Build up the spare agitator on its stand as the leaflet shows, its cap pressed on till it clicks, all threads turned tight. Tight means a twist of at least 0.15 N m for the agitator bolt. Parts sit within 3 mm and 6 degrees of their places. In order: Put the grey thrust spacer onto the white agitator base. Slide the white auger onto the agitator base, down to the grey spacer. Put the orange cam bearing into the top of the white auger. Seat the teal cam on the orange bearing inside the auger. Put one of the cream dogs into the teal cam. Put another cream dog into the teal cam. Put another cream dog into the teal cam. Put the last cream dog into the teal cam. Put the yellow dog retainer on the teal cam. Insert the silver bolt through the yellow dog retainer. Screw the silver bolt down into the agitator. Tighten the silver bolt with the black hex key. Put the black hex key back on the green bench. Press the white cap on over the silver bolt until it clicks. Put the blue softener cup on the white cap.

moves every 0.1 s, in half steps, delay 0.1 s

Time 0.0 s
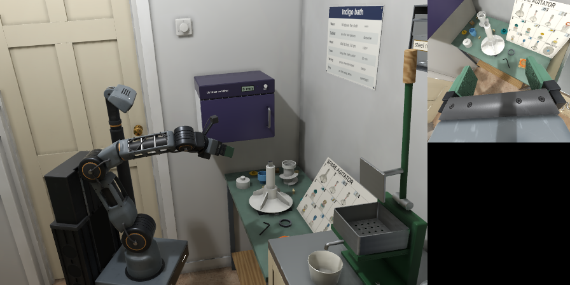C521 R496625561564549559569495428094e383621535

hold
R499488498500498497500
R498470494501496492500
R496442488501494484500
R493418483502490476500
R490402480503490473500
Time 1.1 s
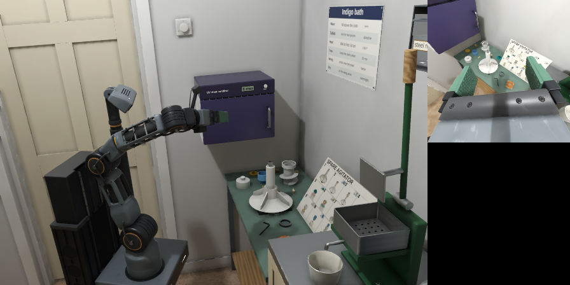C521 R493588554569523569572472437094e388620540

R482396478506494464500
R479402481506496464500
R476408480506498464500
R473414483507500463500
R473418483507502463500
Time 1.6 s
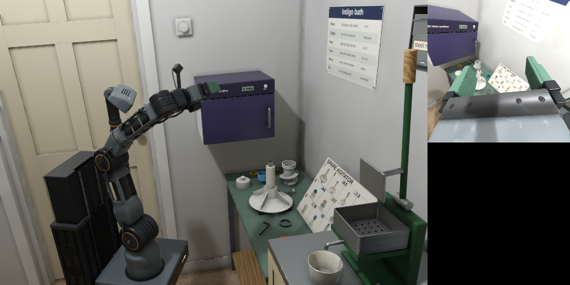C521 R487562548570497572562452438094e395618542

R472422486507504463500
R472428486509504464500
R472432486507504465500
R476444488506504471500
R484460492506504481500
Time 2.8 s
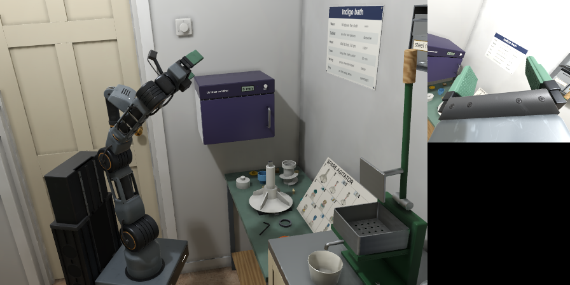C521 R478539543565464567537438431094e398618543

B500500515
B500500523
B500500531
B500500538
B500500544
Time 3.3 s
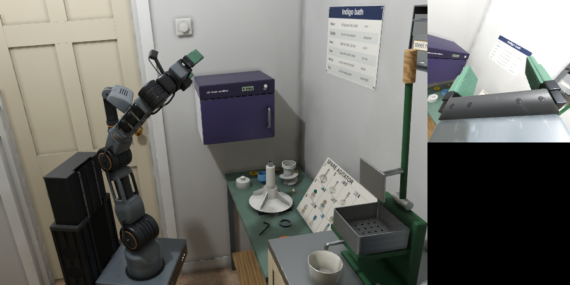C521 R477539548561464571541438433094e398618543

B500500550
B500500556
R498500501 B500500562
B500500566
B500500571
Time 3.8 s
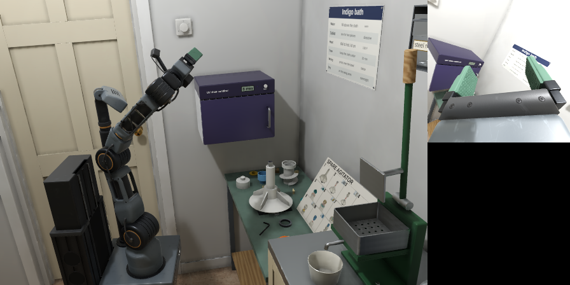C521 R474539563547464581553438442094e396618543

B500500575
R501500502 B500500579
B500500582
B500500585
B500500586
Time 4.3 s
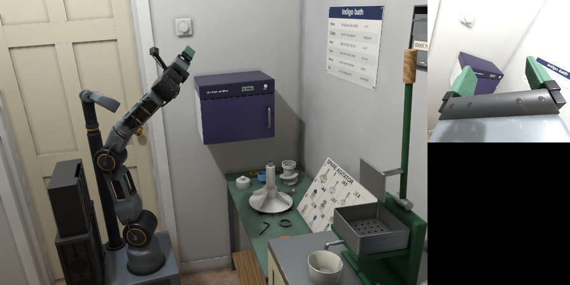C521 R463539584523464591566438459094e394618543

B500500587
B500500587
B500500587
B500500585
B500500584
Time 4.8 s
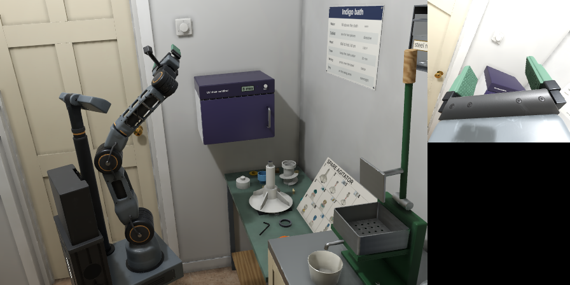C521 R445539602493464593576438482094e393618542

B500500582
B500500579
B500500575
B500500570
B500500565
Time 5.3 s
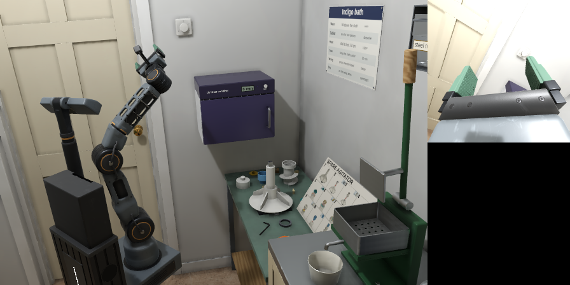C521 R424539613466464587578438505094e392618540

B500500560
R502500499 B500500554
B500500548
B500500542
B500500535
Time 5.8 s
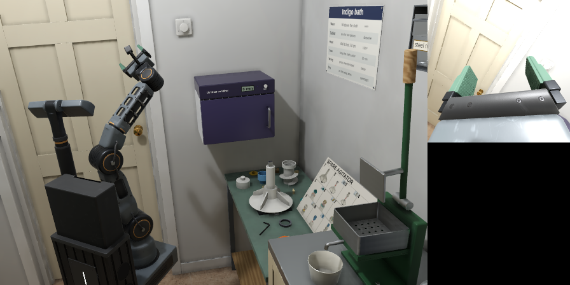C521 R407539617448464578575438521094e391618539

B500500528
B500500520
B500500513
R503500500
B505500503
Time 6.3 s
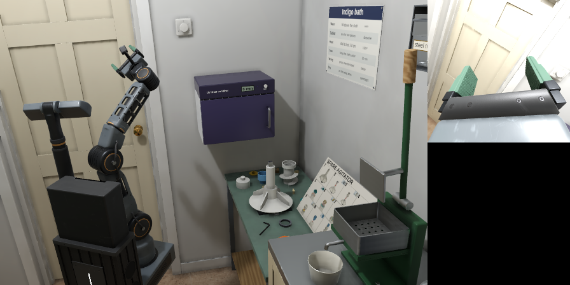C521 R400539618441464573573438528094e391618539

B515500506
B527500513
B538501518
B547501523
R500500503 B555501526
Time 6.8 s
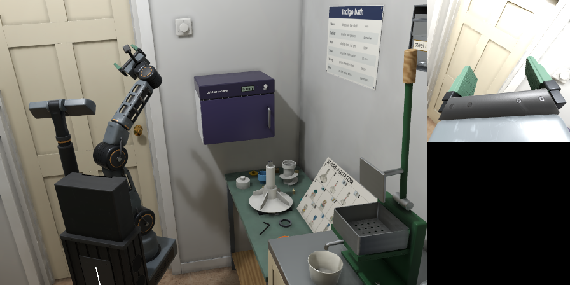C521 R401539627439464571572438531094e394618548

B561502528
B566502531
B568502531
B567502530
B565502530
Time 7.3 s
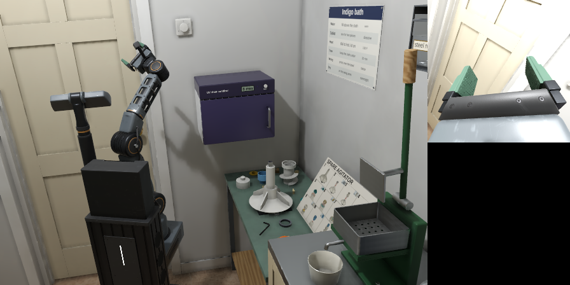C521 R400539659432464564568438538094e402618579

B561502528
B554501524
B546501520
B536501516
B526501513
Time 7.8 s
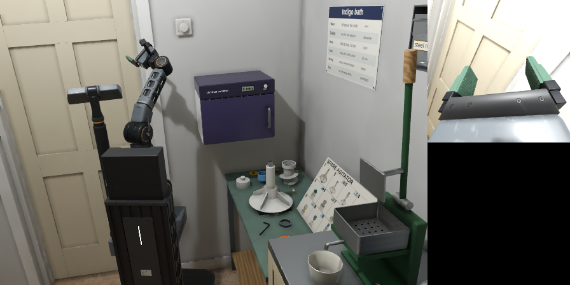C521 R397539688426464557564438545094e407618608

B514500506
B505500499
B501500493
B501500485
B503500476
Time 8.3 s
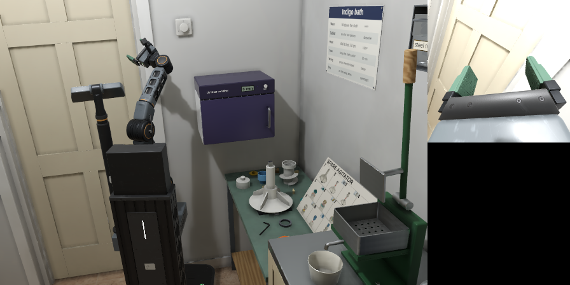C521 R396539694425464555563437546094e408618616

B505500468
R501500502 B507500461
B508500454
B509500447
R502500499500502500500 B510500441
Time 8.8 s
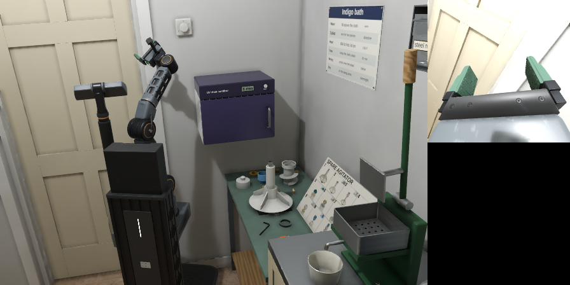C521 R407539699432464564568438538094e408618619

B511500435
B512499429
R501500502 B512499424
B513499421
B514499419
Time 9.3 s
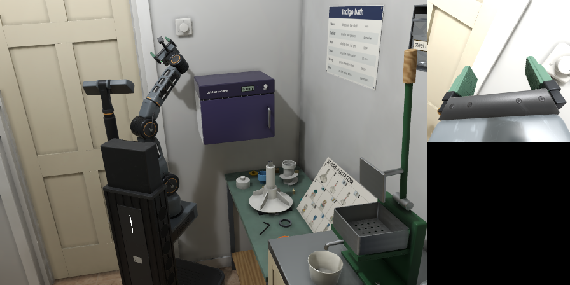C521 R428539704450464579576438520094e410618626

B515499416
B514499413
R502500499 B514499412
B515499412
B515499414
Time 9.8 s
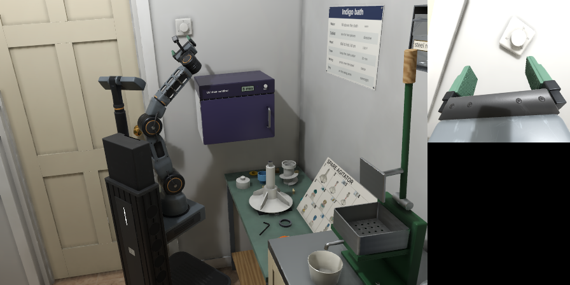C521 R456539703476464590578438496094e415618634

B514499415
B514499417
B514499420
B513499424
B512499428
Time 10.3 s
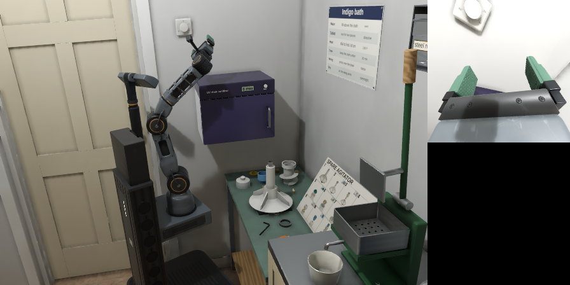C521 R483539693504464593573438473094e423618640

B511499434
B510499440
B509499447
R498500501 B508499453
B507499461
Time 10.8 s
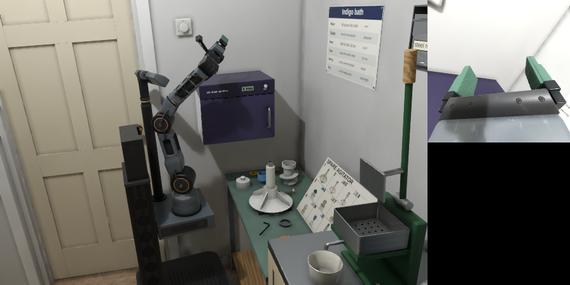C521 R500539681526464590565438456094e429618643

B506499468
B504500476
B503500484
B501500492
hold
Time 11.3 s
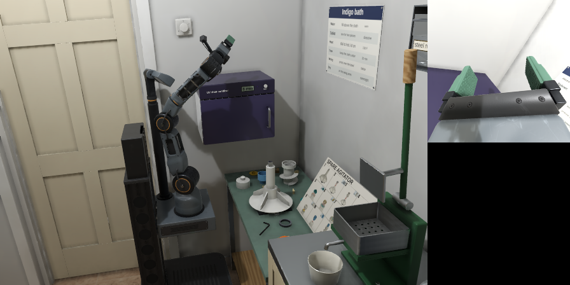C521 R507539674536464586560438449094e433618644

R498500501
hold
hold
hold
R507518490498500504477
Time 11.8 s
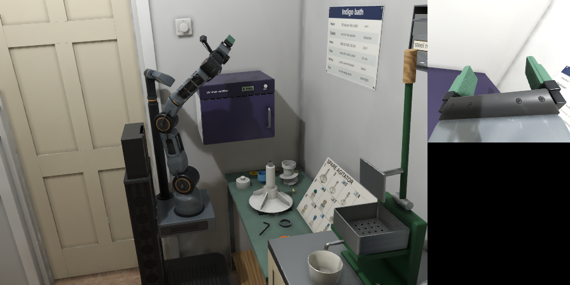C521 R507539673536464586559438449094e433618644

R516538478496502508500
R527560463492504513500
R535578453490504517500
R540590446491504521500
R542592445491504521500
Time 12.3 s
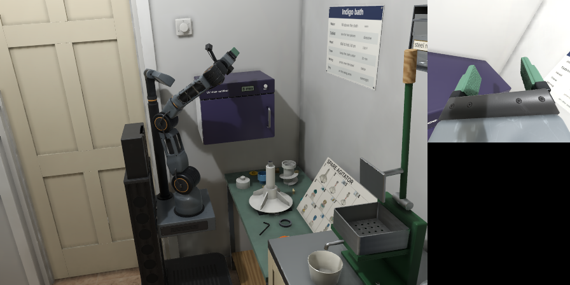C521 R513553665542473587564441451072e431618647

R542594445491504521500
R543594444491506521500
R542596445489506523500
R541594444490506524500
R541594444492508523500
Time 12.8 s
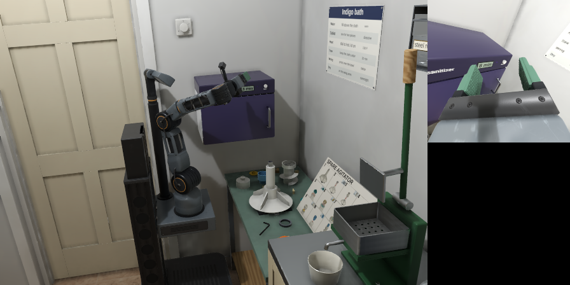C521 R524578650550490586573451452071e434618649

R541594444492508523500
R542594445492508523500
R542594442494510522500
R541594444494510522500
R539594445494510522500
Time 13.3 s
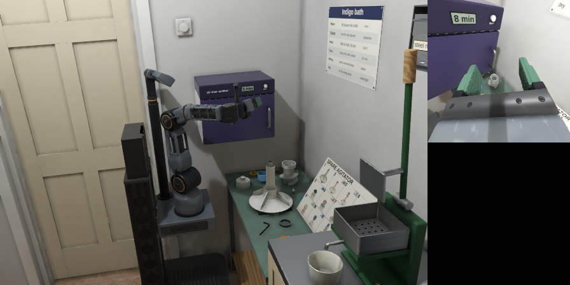C521 R535604635557506582578464449071e441617646

R539590445494510522500
R537584449494510522500
R529566462495508516500
R520544473497506510500
R508520487499504506500
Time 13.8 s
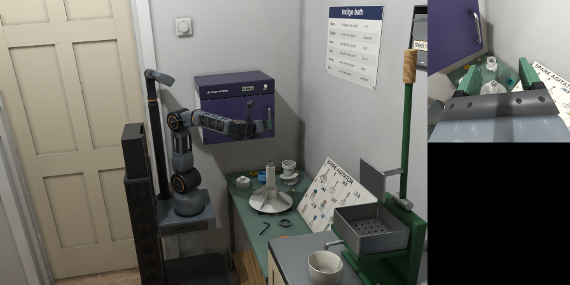C521 R544625623561520577579475444071e449616640

R502506496
R500500500
hold
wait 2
R500502500
R500512500e500512500
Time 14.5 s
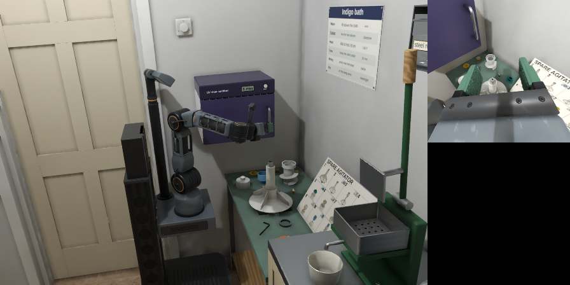C521 R544626622561521576579476443071e450616639

R500526500e500528500
R500538500e500540500
R500546500e500542500
R500552500e500542500
R500550500e500542500
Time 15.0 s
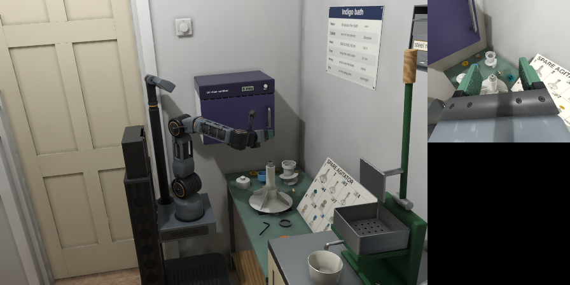C521 R544636622561521576579476443071e450623639

R500544500e500542500
R500538500e500542500
R500538500e500542500
R500540500e500542500
R500544500e500542500
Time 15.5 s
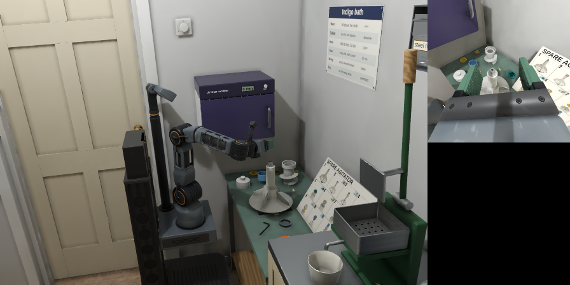C521 R544647622561521576579476443071e450634639

R500542500e500542500
R500542500e500542500
R500540500e500542500
R500540500e500542500
R500536500e500542500
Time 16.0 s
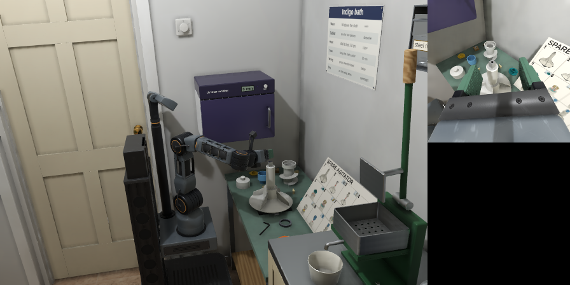C521 R544659622561521576579476443071e450645639

R500528500e500540500
R500514500e500524500
hold
hold
hold
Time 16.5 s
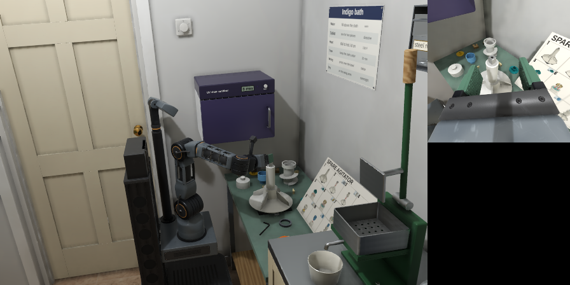C521 R544663622561521576579476443071e450653639

hold
R505516494498502504500
R513532483497504507500
R521554470498506511500
R527570458496510515500
R530580453496512518500
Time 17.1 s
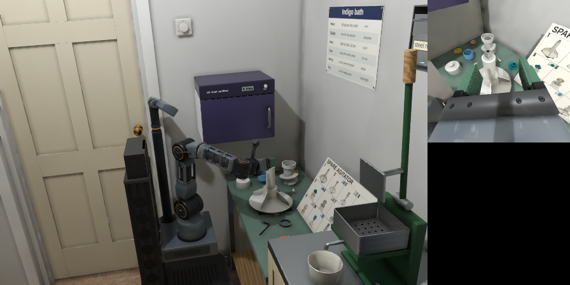C521 R547669618562525574578479442071e453653636

R532584452497512520500
R534588451497512520500
R534586451497514520500
R534586451497514520500
R532586452497514520500
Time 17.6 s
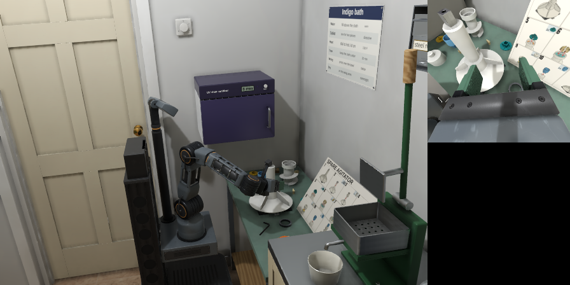C521 R555692606564538567574491434071e462655628

R530582456497512517500
R523574464498512514500
R515558477497508510500
R507540490499504506500
R502520496
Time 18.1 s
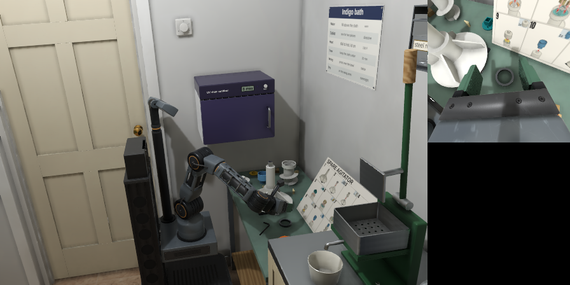C521 R562712596565548559568499427071e471659619

hold
R500500500
hold
R501502502
R511510509
R520524518
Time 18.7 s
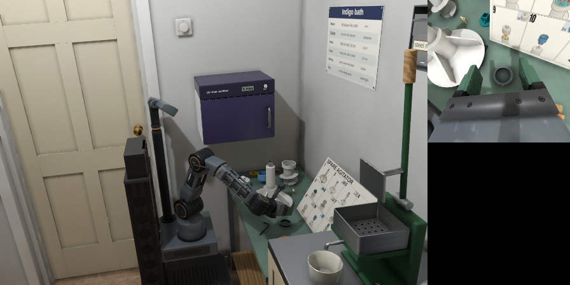C521 R563715595565549559567500426071e472659618

R520540518
R515550514
R510548507
R502540503
R500530500
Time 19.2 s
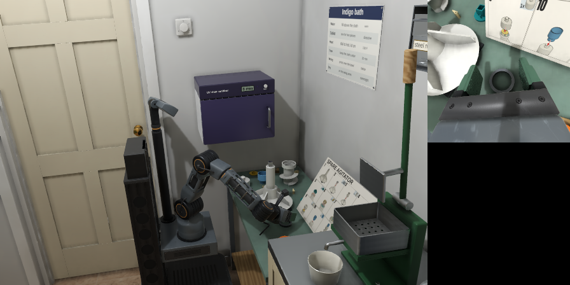C521 R567725599564549559568500426071e477661617

R500526500
R500524500
R500522500
R500514500
hold
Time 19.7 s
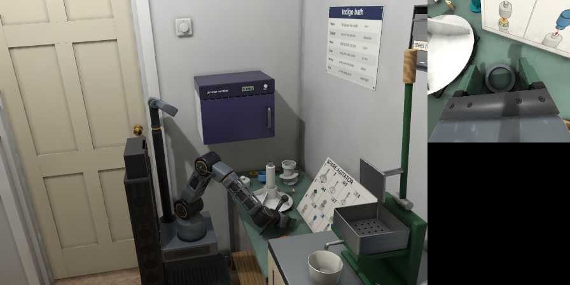C521 R567732599564549559568500426071e479663615

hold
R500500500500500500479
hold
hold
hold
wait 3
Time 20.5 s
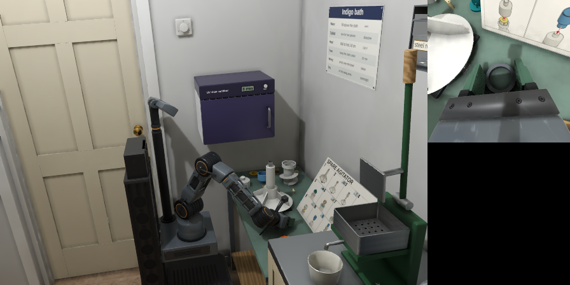C521 R567732599564549559568500426056e479663615

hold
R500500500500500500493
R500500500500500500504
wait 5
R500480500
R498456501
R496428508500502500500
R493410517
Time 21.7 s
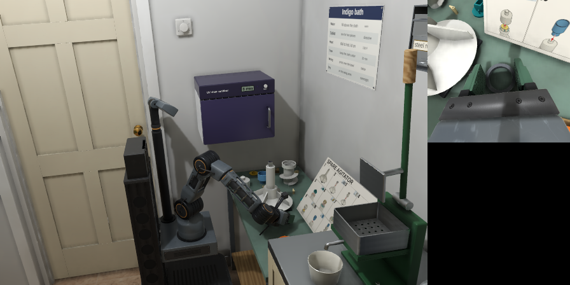C521 R566726599564549559567500426055e478662616

R488400531500504500500
R484400539500504500500
R481400546500506500500
R481400546500506500500
R481400546500504500500
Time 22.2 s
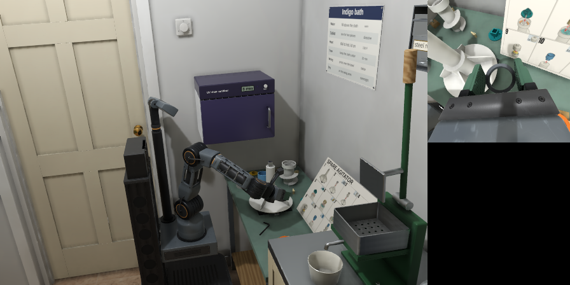C521 R563700608567549556564500423055e465655627

R482402547500504500500
R482404550500506500500
R481406556500506500500
R484416566500506500500
R489430577500506500500
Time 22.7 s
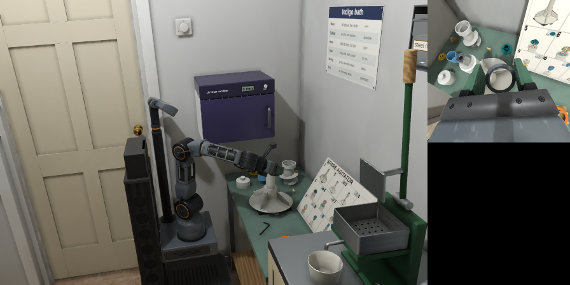C521 R558675622570549552560500420055e452653638

R494456588500506500500
R500482589500504500500
R502506568500502500500
R502520540
R502516516
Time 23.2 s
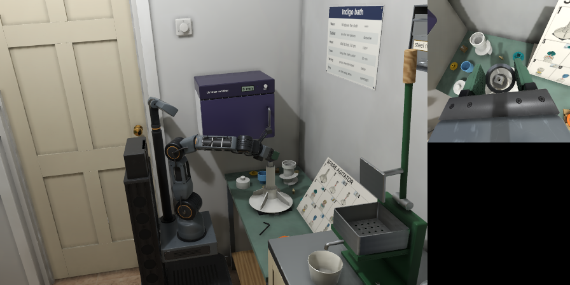C521 R557668642572549549557500418055e442653642

R501506504
hold
hold
R499516498
R496532498
R496538498502502499500
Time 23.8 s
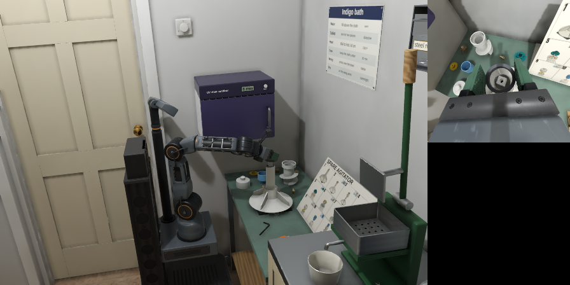C521 R557671643571549549557500418055e441653642

R499538498
R502536499500500500500
R502538499
R500552500
R500566500
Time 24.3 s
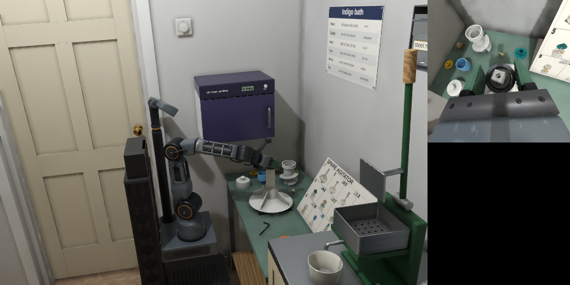C521 R556681643572549549556500417055e440653642

R500576500
R502578499
R502572499
R503560500
R503544500
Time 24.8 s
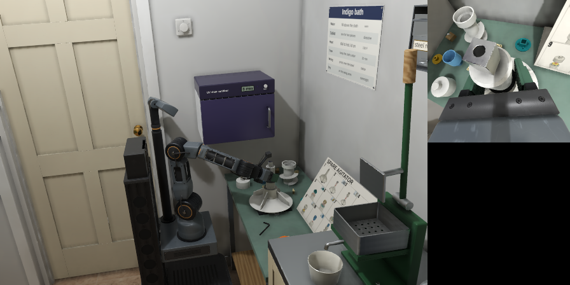C521 R556700643572549549556500417055e443653642

R503532500
R502518499
hold
hold
R500500500499500498518
